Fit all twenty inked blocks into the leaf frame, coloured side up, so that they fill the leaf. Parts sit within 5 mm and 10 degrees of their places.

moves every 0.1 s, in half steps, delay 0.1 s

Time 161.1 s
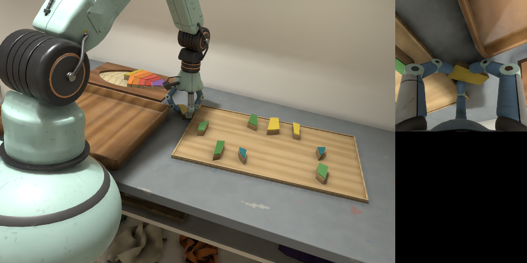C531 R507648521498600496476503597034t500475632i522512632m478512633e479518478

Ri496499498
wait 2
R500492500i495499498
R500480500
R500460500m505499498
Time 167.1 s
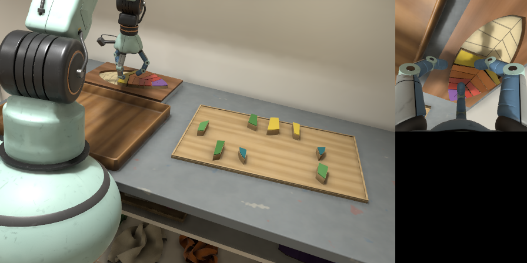C531 R459633557496600503536498593056t500464638i531518638m469518638e453518487

R604490465494572501500
R612498461496578502500
R615500460496580502500
R617500462496580499500
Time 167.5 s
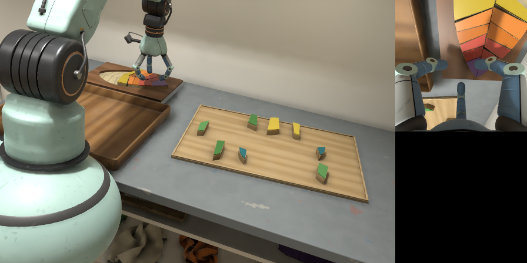C531 R482632549496600502581502559056t500464638i531518638m469518638e464516483

R615500460496578499500
R615500460497578501500
R615500460497580501500
R615500460496580499500
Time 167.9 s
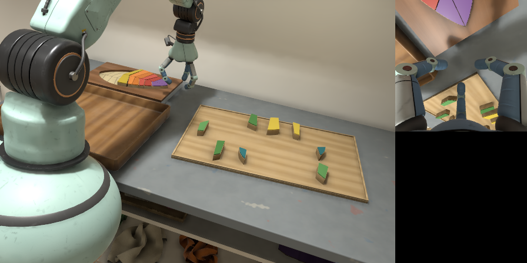C531 R507632540497600501600503503056t500464638i531518638m469518638e476517479

R615500460497580498500
R615502460498578499500
R615500460498580499500
R615500460498580499500
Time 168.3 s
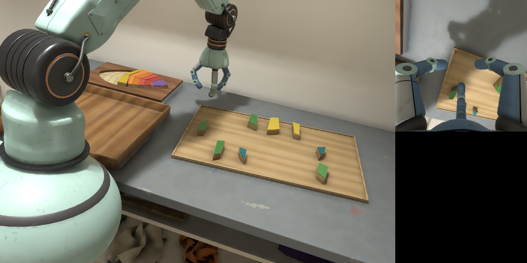C531 R532632532498600501584502446056t500464638i531518638m469518638e488522475

R615500460498580499500
R615500460498580499500
R613500459497580498500
R611504460497576498500
